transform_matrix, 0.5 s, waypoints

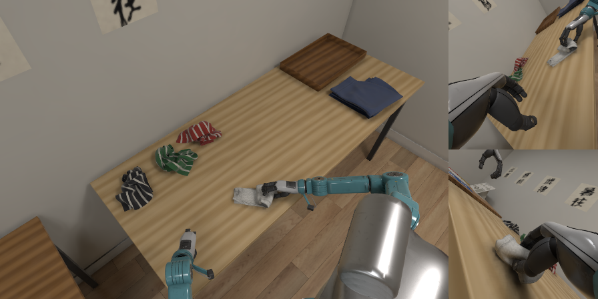R 520 -245 32, 54 33 -77, 66 40 63, 24, tips 16 28 123, 21 66 125, 4 70 124. L 574 175 172, 11 -13 -99, -65 74 -17, 46, tips 15 -17 124, 21 -77 125, 4 -77 125. Base. Camera 218 413 1223, 40 -48 -78, -78 -62 -2
right matrix: -0.516 0.664 0.542 0.520 0.857 0.397 0.330 -0.245 0.004 0.634 -0.773 0.032; gripper: 0.024; thumb: 0.016 0.028 0.123; index: 0.021 0.066 0.125; middle: 0.004 0.070 0.124
left matrix: -0.755 -0.647 0.110 0.574 -0.656 0.743 -0.132 0.175 0.004 -0.172 -0.985 0.172; gripper: 0.046; thumb: 0.015 -0.017 0.124; index: 0.021 -0.077 0.125; middle: 0.004 -0.077 0.125
base: 0.000 0.000 0.000

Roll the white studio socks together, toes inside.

right matrix: -0.515 0.664 0.542 0.520 0.857 0.396 0.329 -0.245 0.004 0.634 -0.773 0.031; gripper: 0.000; thumb: 0.016 0.036 0.122; index: 0.021 0.058 0.124; middle: 0.004 0.062 0.124
left matrix: -0.755 -0.647 0.110 0.574 -0.656 0.743 -0.132 0.175 0.004 -0.172 -0.985 0.171; thumb: 0.015 -0.016 0.124; index: 0.021 -0.078 0.125; middle: 0.004 -0.078 0.125
